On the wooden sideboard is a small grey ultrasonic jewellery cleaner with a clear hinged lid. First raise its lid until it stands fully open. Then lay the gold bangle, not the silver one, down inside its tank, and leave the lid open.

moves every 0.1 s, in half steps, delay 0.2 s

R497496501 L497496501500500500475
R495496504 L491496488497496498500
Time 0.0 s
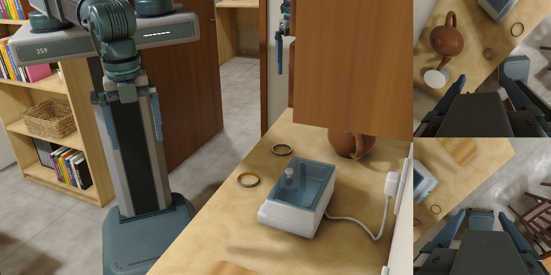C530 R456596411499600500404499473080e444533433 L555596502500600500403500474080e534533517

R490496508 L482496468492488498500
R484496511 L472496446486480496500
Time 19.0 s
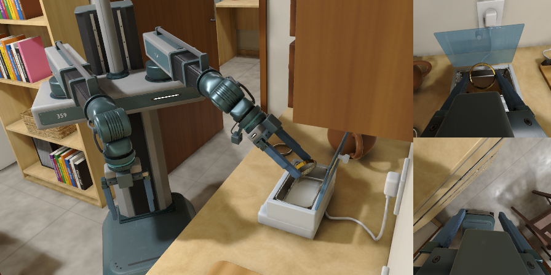C530 R442652422500600500404500473080e430589444 L546629426567563462450500413064e495589474

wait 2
L499516502506500510500
L499536502511500521500
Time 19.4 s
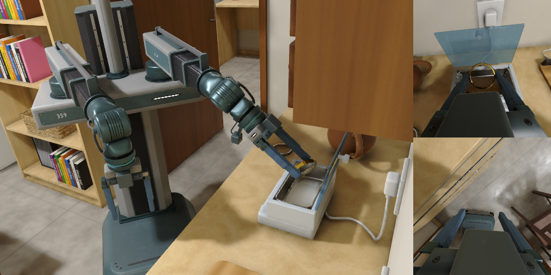C530 R442652422500600500404500473080e430589444 L546629426567563462450500413064e495589474

L500546500516500528500
L497548501517500531500
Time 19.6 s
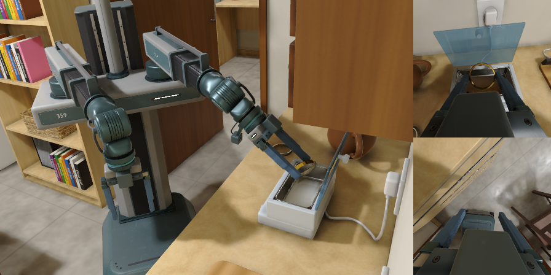C530 R441652422500600500404500473080e430589444 L546631426564568463451500413064e498589472

L497546501517500534500
L497542501517500534500
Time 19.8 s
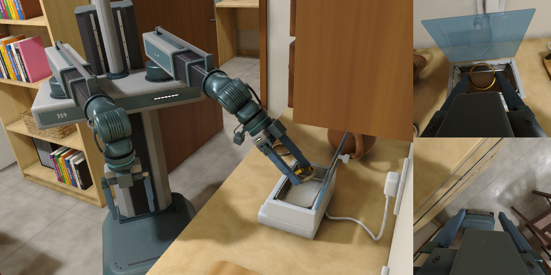C530 R442652422500600500404500473080e430589444 L546635426559574467451500413064e500589471

L497536501518500532500
L499530502518500532500
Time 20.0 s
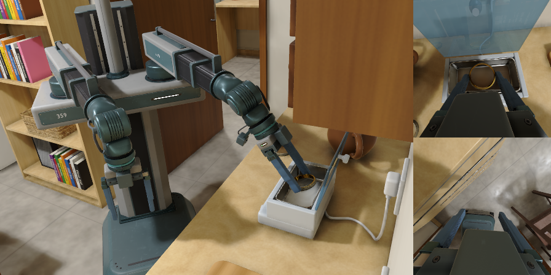C530 R442652422500600500404500473080e430589444 L546641426549582472451500413064e505589467

L499520502513500524500
L499510502508500514500
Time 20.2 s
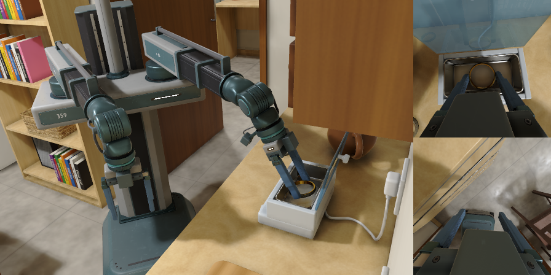C530 R442652422500600500404500473080e430589444 L546645426539589478451500413064e511589463

L496502502503500507500
hold
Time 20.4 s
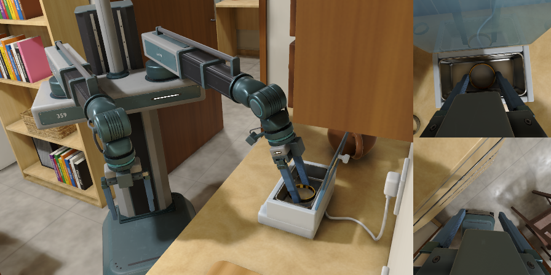C530 R442652422500600500404500473080e430589444 L546648426530594483451500413064e516589460

L499496502500500500500
hold
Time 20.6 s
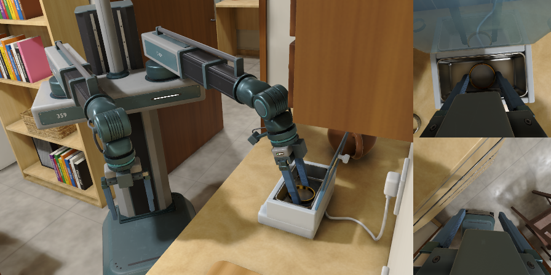C530 R442652422500600500404500473080e430589444 L546648426527595484451500413064e517589459

hold
hold
L499496502500500500510
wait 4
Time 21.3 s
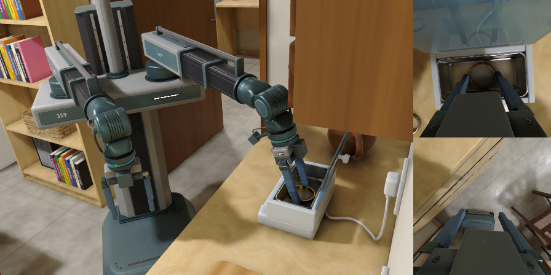C530 R442652422500600500404500473080e430589444 L546648426527595484451500413064e518589459

hold
L499494502498500496500
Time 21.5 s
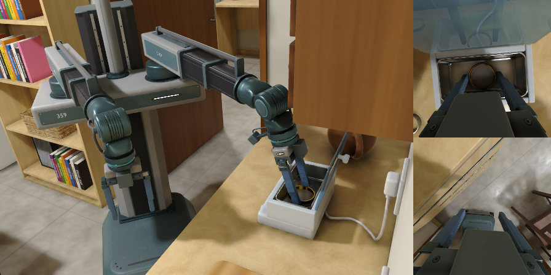C530 R442652422500600500404500473080e430589444 L546648426527595484451500413074e518589459

L497488501494500487500
L497478501489500479500
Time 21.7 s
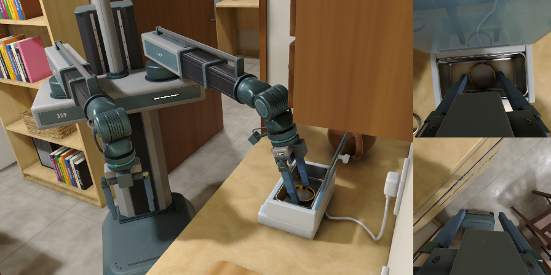C530 R442652422500600500404500473080e430589444 L546648426527595484451500413074e518589459

L496470502486500473500
L498462503483500469500
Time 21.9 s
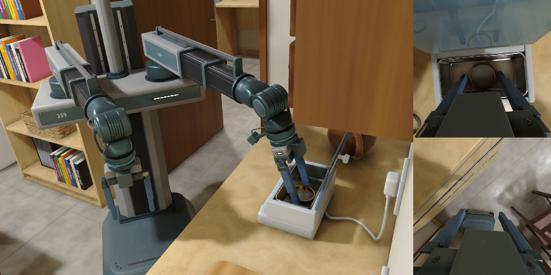C530 R442652422500600500404500473080e430589444 L546648426531594483451500413074e515589460

L496458502483500469500
L495454504483500469500
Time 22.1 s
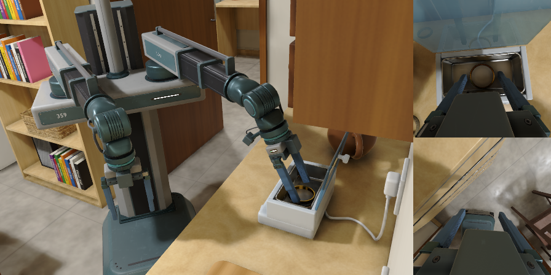C530 R442652422500600500404500473080e430589444 L546645426539589478451500413074e510589463

L490448506482500468500
L471450518484500472506
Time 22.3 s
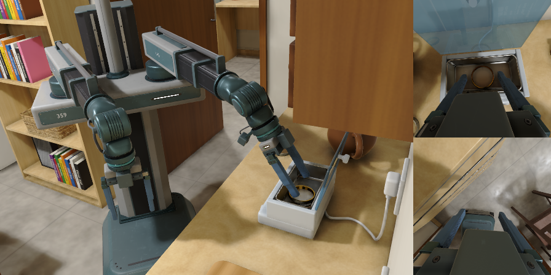C530 R442652422500600500404500473080e430589444 L546641427549583473451500413074e505589467

L443460534487500478500
L423472543492500486500
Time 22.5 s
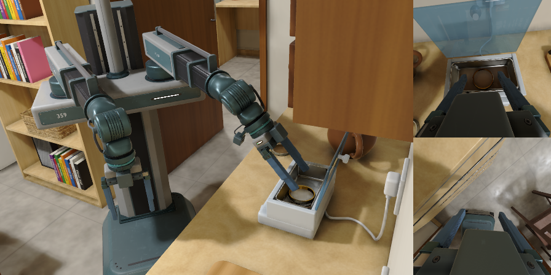C530 R442652422500600500404500473080e430589444 L544634427560573466451500413074e495589473

L415480549494500490500
L415484549495500492500
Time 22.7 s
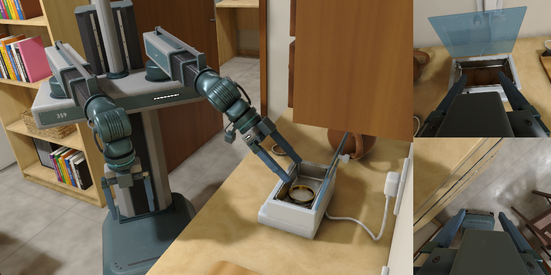C530 R442652422500600500404500473080e430589444 L539632430564568464451500413074e491589476

L419486547496500495500
L430490540498500496500
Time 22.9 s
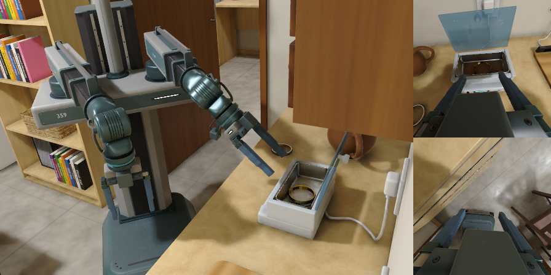C530 R441652422500600500404500473080e430589444 L530630435566565463451500413080e482589483

L447492531498500496500
L467494520
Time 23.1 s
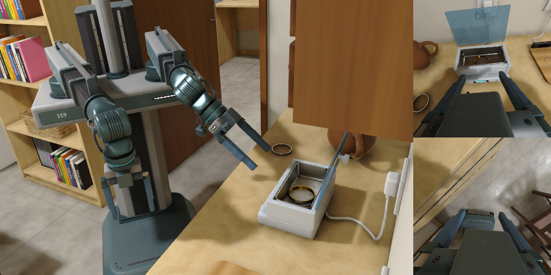C530 R441651422500600500404500473080e430589444 L521628440568563462451500413080e473589489

L487496511
hold
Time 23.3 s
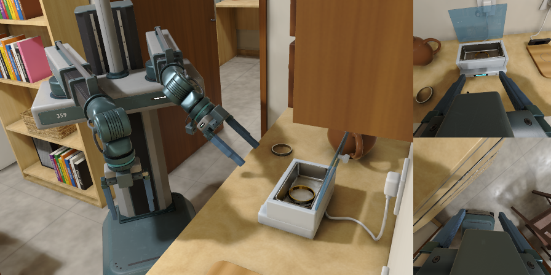C530 R441651422500600500404500473080e430589444 L515627444568562461451500413080e467589494

hold
hold
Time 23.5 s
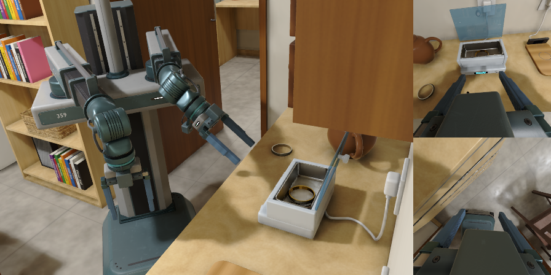C530 R441651422500600500404500473080e430589444 L514627445569561461451500413080e467589494

hold
hold
